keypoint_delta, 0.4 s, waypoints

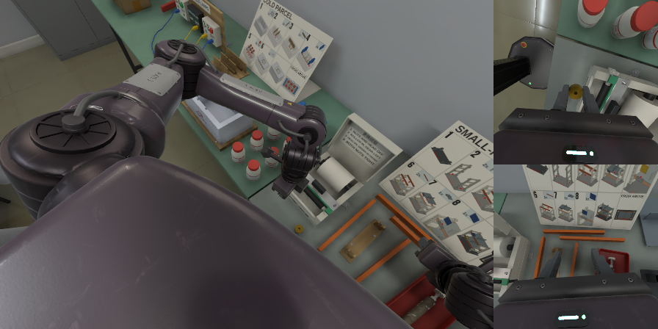R 456 570 76, 46 76 45, 70 0 -72, 59. L 122 645 266, 1 100 -1, 67 0 74, 26. Base. Camera 767, 0 87 49, 100 0 0

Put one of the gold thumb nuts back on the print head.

R502501500501499500501499500 L595492482466499487534499514 B500500500
